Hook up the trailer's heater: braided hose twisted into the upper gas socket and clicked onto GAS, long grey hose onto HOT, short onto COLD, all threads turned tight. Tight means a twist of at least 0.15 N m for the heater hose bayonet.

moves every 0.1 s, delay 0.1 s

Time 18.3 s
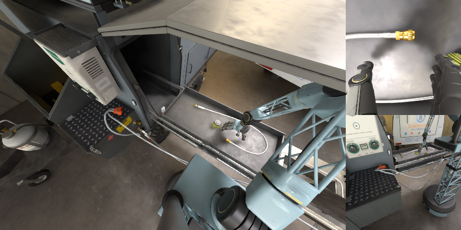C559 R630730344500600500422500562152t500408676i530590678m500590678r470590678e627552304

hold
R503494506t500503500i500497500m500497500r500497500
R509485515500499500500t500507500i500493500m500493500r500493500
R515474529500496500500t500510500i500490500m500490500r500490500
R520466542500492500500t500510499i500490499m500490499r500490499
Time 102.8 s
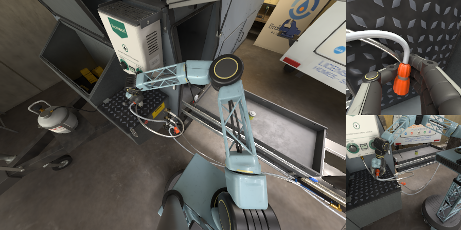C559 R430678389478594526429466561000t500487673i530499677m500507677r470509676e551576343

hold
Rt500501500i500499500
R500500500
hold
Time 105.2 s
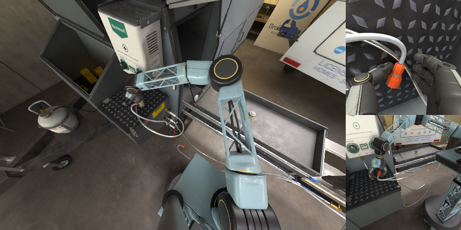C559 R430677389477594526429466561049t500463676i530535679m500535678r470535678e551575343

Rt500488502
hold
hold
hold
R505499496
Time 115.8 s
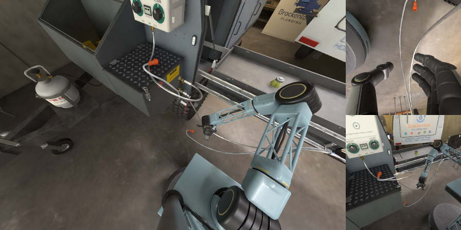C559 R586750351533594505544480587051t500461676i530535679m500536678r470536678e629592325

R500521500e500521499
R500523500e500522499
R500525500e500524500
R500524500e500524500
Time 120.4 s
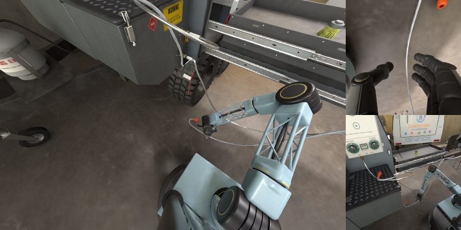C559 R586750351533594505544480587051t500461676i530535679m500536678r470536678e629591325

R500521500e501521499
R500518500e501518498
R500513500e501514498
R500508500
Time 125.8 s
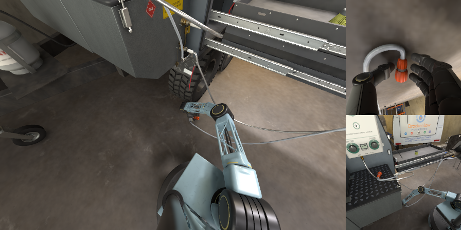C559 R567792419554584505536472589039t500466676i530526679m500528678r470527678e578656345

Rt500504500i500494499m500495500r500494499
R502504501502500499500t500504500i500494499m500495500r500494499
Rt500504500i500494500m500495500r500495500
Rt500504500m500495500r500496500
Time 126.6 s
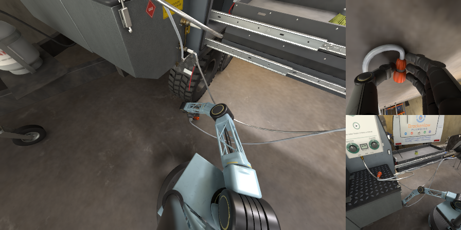C559 R567792419554584506536471589024t500469676i530514678m500516678r470518678e578656345

Ri500494500m500495500
Ri500493500m500499500
Rt500514496i500492496m500494497r500492497
Rt500528490i500486493m500487494r500485494
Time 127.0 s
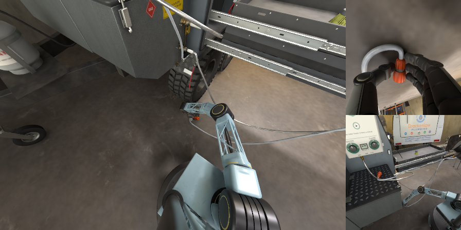C559 R567792420554584507535469588023t500468676i530511679m500514679r470518678e578656345

Rt500538483i500480490m500481491r500480492
Rt500535484i500480490m500479490
Ri500480491m500477490r500479491
R498498497t500534484m500478490
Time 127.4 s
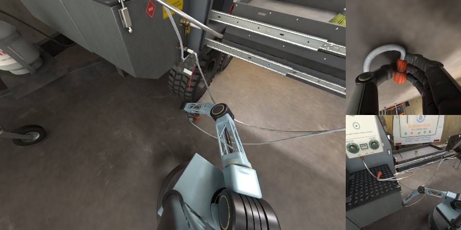C559 R568792420554584508536469588018t500473674i530509677m500515678r470517678e578656345

R496488495
R495479492
R494472490t500531486i500485493m500480491r500481492
R493473487i500486493m500480492r500481493
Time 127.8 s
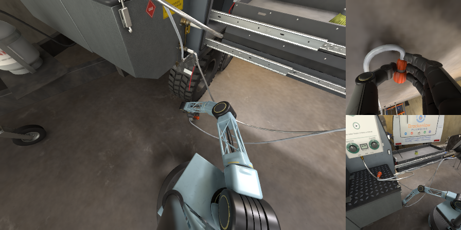C559 R566787418554584507535469588018t500473674i530507677m500514678r470517678e580652346

R492472486
R493475486t500534484i500483492m500478491r500479492
R494479488
R496487492
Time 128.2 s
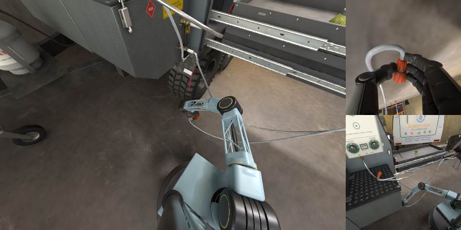C559 R563777412555584507535469589018t500473674i530507677m500514678r470517678e584641347

R498493497
hold
hold
hold
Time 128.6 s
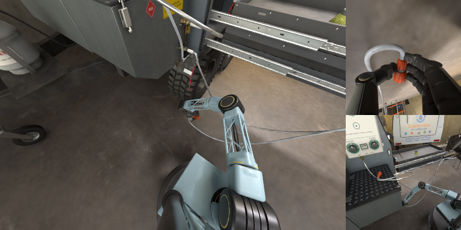C559 R562774411555584507535470589018t500473674i530507677m500514678r470517678e586638347

hold
hold
hold
hold
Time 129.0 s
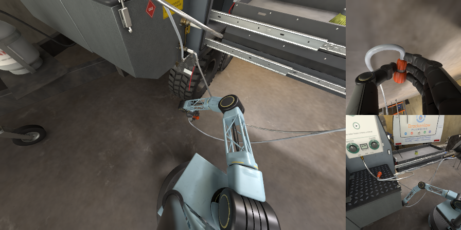C559 R562774411555584507535470589018t500473674i530507677m500514678r470517678e585638347

hold
hold
hold
hold
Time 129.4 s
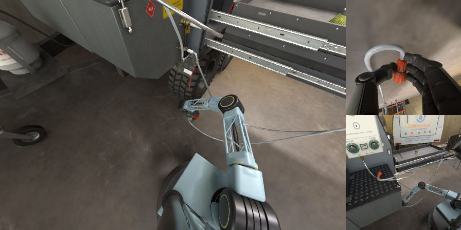C559 R562774411555584507535470589018t500473674i530507677m500514678r470517678e585638347

hold
hold
hold
hold
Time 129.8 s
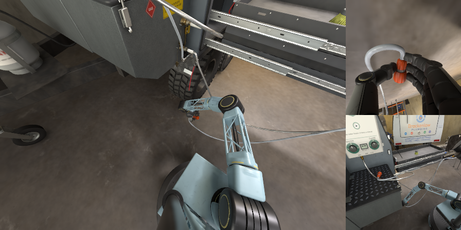C559 R562774411555584507535470589018t500473674i530507677m500514678r470517678e585638347

hold
hold
hold
hold
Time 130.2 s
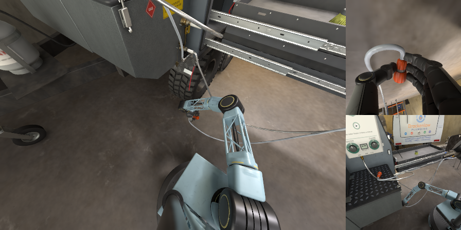C559 R562774411555584507535470589018t500473674i530507677m500514678r470517678e585638347

hold
hold
hold
hold
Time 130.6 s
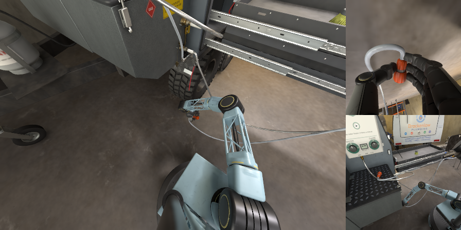C559 R562774411555584507535470589018t500473674i530507677m500514678r470517678e585638347

hold
hold
R504492489500500501500
R509484478500499503500e529480495
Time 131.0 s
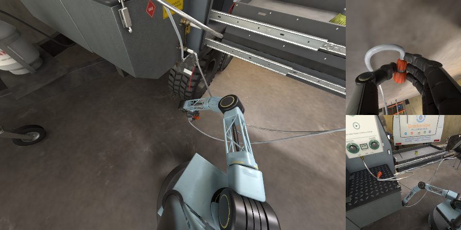C559 R562774411555584507535470589018t500473674i530507677m500514678r470517678e585638347

R515474467500499504500
R517471461499498505500
R518468457499498506500
R519467456498499506500
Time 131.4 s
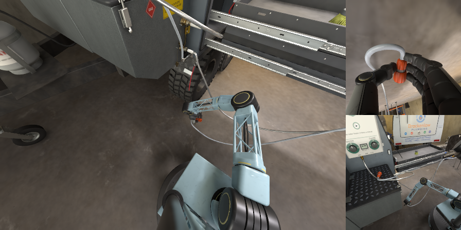C559 R568764397550586509534471589018t500473674i530507677m500514678r470517678e599627344

R519467455498499506500e544462479
R519467456498499505500e544466476
R519468455499499505500
R519467456499498505500
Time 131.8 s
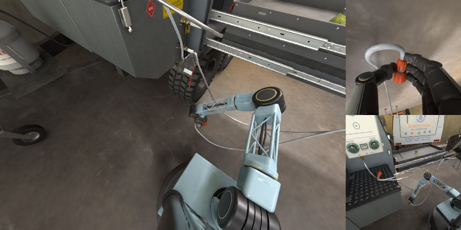C559 R575750377542590509534475590018t500473674i530507677m500514678r470517678e621608333

R519468455498498506500
R519468457498498506500e535465467
R518470459498499505500e532469467
R516474464499499504500e529472468
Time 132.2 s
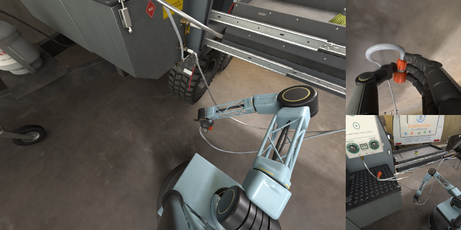C559 R581739362535593510533478592018t500473674i530507677m500514678r470517678e632597324

R512479472499499504500
R509485480
R505492489
hold
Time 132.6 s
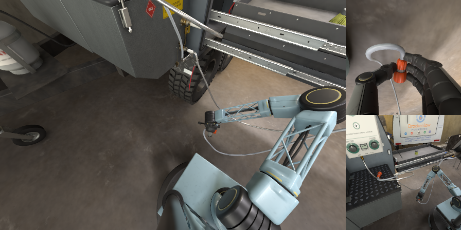C559 R586731351531594510533479592018t500473674i530507677m500514678r470517678e641586312

hold
R500500500499500500500
hold
hold
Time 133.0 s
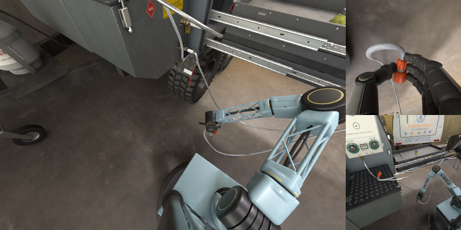C559 R586731351531595509533480592018t500473674i530507677m500514678r470517678e641586312

hold
hold
hold
R499499500
R499496500e501498500
